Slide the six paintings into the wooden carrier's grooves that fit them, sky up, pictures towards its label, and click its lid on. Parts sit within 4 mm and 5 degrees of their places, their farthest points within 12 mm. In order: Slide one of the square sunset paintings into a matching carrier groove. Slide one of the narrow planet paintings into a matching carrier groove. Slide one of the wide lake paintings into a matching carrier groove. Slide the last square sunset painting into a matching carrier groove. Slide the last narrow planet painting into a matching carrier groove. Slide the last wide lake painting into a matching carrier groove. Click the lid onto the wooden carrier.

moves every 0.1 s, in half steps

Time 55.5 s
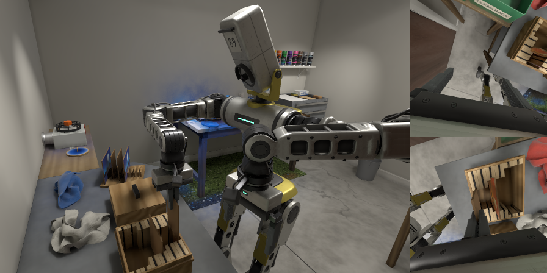C520 R477613397500600500412500453004e452561465 L525594351500600500438500578110e596533347

R500512500
R500510502
R500510502
R500508500
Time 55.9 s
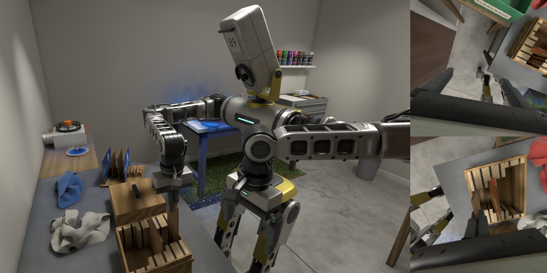C520 R477616397500600500412500453004e452562465 L525594351500600500438500578110e596533347

hold
hold
hold
R500512500
R500528500
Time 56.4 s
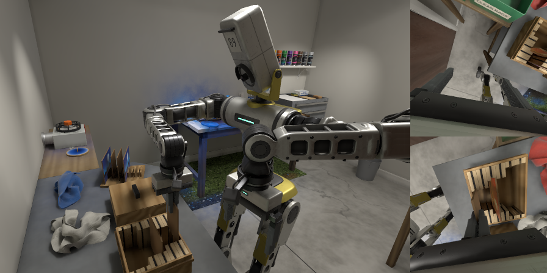C520 R477617397500600500412500453004e452563465 L525594351500600500438500578110e596533347

R500550500
R500564500
R500566500
R500560500
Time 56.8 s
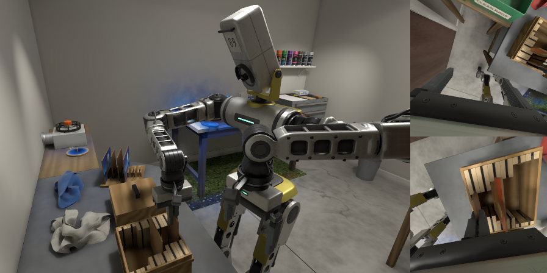C520 R477630397500600500412500453004e453569465 L525594351500600500438500578110e596533347

R500542500
R500524500
R500510500
hold
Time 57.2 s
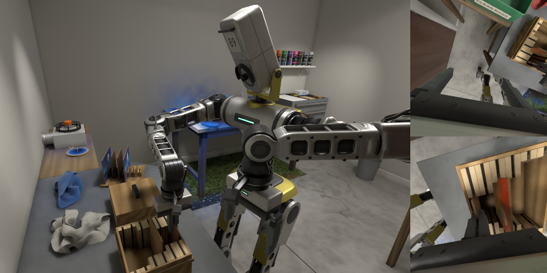C520 R477636397500600500412500452004e454572465 L525594351500600500438500578110e596533347

hold
hold
R500500500500500500512
hold
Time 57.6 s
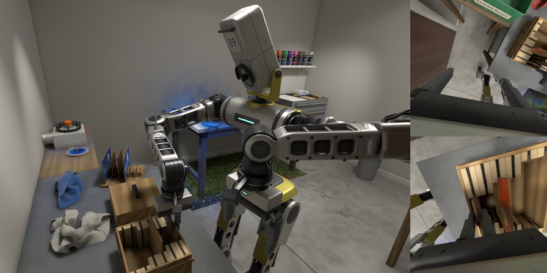C520 R477636397500600500412500452016e454572465 L525594351500600500438500578110e596533347

hold
hold
R500498500
R500486500
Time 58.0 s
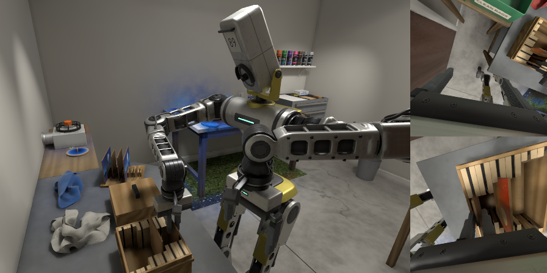C520 R477636397500600500412500452016e454572465 L525594351500600500438500578110e596533347

R500470500
R496442506
R489424517
R474430543500502500500
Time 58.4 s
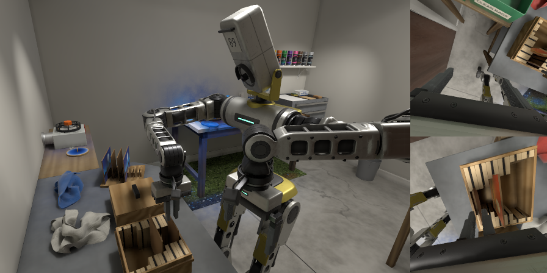C520 R476623400500600500412499453016e451566466 L525594351500600500438500578110e596533347

R456450570500506498500
R445476587500508498500
R443494593502508500500
R443504595502506500500
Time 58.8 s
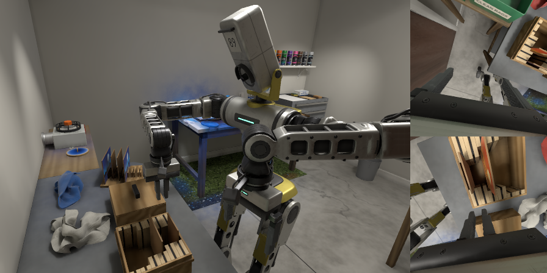C520 R464618418500600500410500457016e443563484 L525594351500600500438500578110e596533347

R441504595500506500500
R441504595500508500500
R441504595502508500500
R441504595502508500500
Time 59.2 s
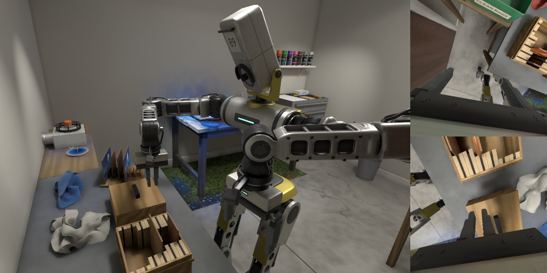C520 R452619438500600500407500462016e441563507 L525594351500600500438500578110e596533347

R441504595500506500500
R441502595500506500500e519486595
R441502595502508500500
R441502595502508500500
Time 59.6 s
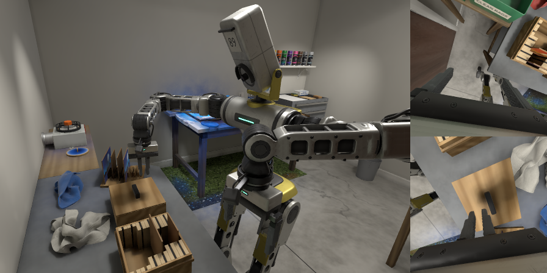C520 R439620459500600500405500467016e445561528 L525594351500600500438500578110e596533347

R441504595500508500500
R441504595500506500500
R441504595500506500500
R441504595502508500500
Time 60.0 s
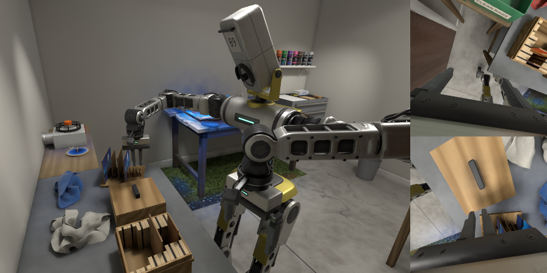C520 R427621479500600499404500472016e453560545 L525594351500600500438500578110e596533347

R441502593502508500500
R441502593500508500500
R441504595500508500500
R441504595500508502500
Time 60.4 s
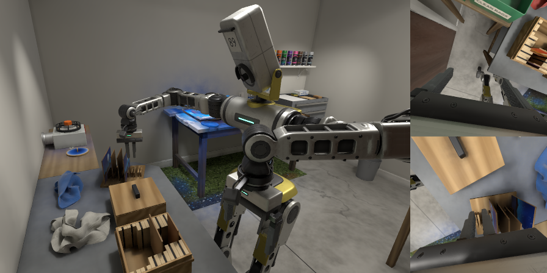C520 R414621499501600500402500478016e460559554 L525594351500600500438500578110e596533347

R441502593500506502500
R443502589502506500500
R450504579502506500500
R465502558
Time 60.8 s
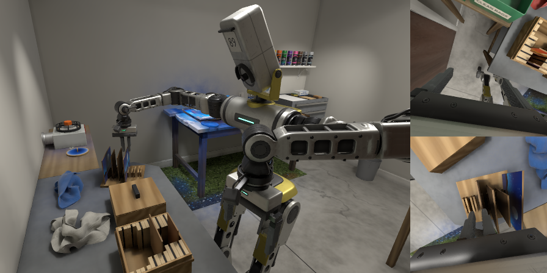C520 R404622516500600500402500482016e463558557 L525594351500600500438500578110e596533347

R478500537500502502500
R489500515
R496502504500502500500
hold
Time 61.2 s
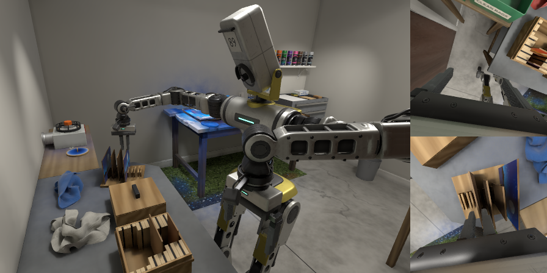C520 R401622521500600500401500483016e463558557 L525594351500600500438500578110e596533347

hold
R502508502
R500520502
R500534502
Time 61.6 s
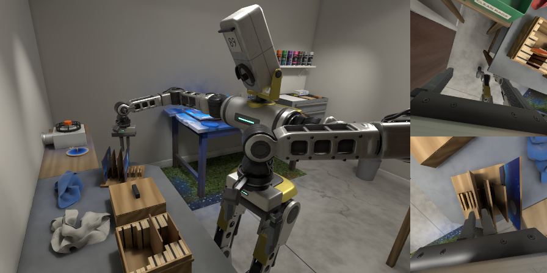C520 R401624521500600500401500483016e463559557 L525594351500600500438500578110e596533347

R500544500
R500544500
R500538500
R500528500
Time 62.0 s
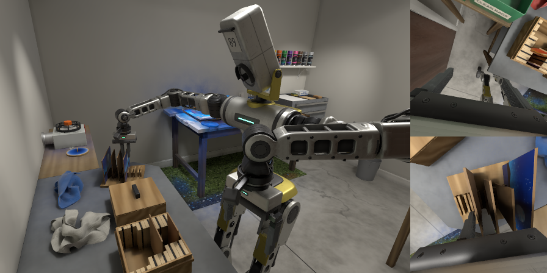C520 R401633521500600500401500483016e462560556 L525594351500600500438500578110e596533347

R500516500
hold
hold
R500500500500500500485
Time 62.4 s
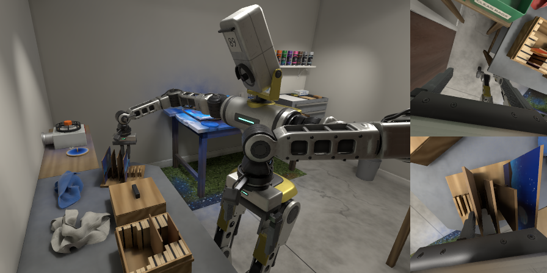C520 R401635521500600500401500483015e461560556 L525594351500600500438500578110e596533347

hold
hold
hold
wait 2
R500486500
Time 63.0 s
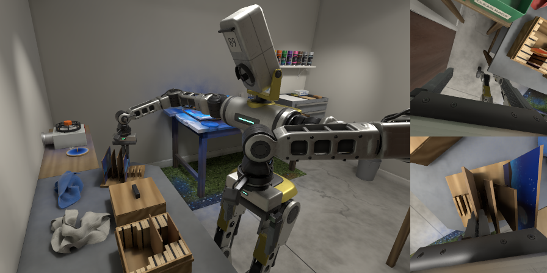C520 R401635521500600500401500483004e461560556 L525594351500600500438500578110e596533347

R500468500
R500440500
R500416500
R500398500
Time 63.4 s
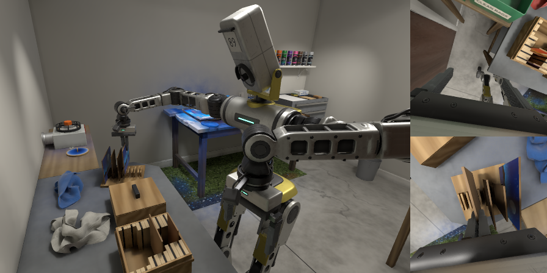C520 R401620521500600500401500483004e463559557 L525594351500600500438500578110e596533347

R502392496
R507392484
R512402467502498500500
R523428437502494500500
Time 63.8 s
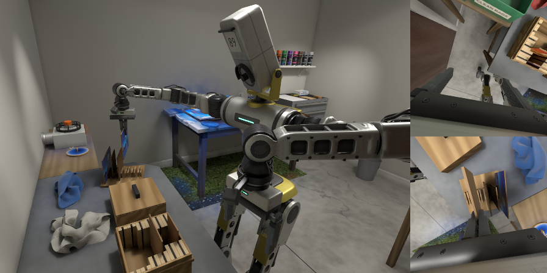C520 R403599516500600500402500482004e462557557 L525594351500600500438500578110e596533347

R533458414500492500500e475492475 Le500502500
R538482398500492500500
R540494396500494500500
R542502394500492498500
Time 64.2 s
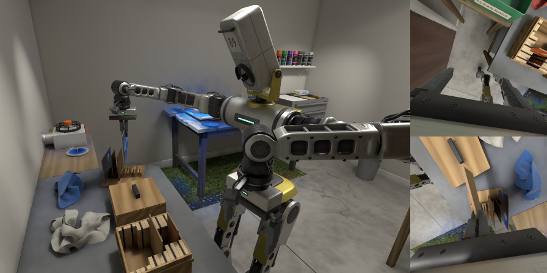C520 R410595498499600501403499478004e457556550 L525594351500600500438500578110e596533347

R540502396498492498500
R540500396498492500500
R540498394498494500500
R540500394500494500500e466492430
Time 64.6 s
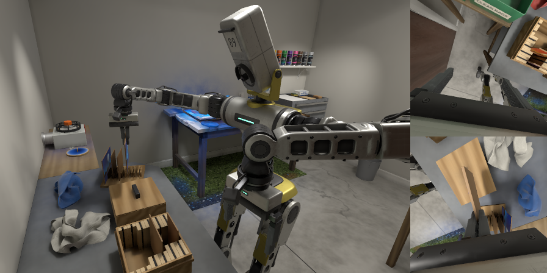C520 R419595472500600500404500472004e449556538 L525594351500600500438500578110e596533347

R540500396500492500500e468492426
R540498396500492500500e472490422
R540500396498494500500e475498414
R540500396498494500500e481496415
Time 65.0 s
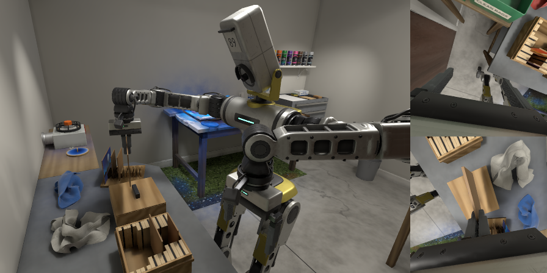C520 R428595450500600500406500467004e443554522 L525594351500600500438500578110e596533347

R540500396498492500500
R540498394500492500500
R540500394500492500500
R540500396500492500500
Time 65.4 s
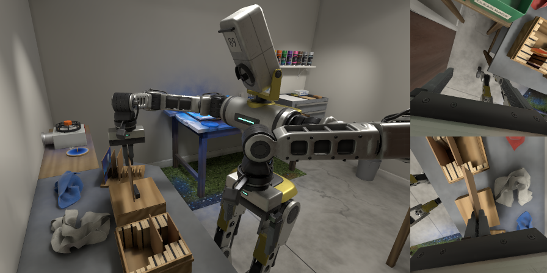C520 R435595430500600501407500462004e441553501 L525594351500600500438500578110e596533347

R540500398498494500500
R540500396498494500500
R540500396500492500500
R540500396500492502500
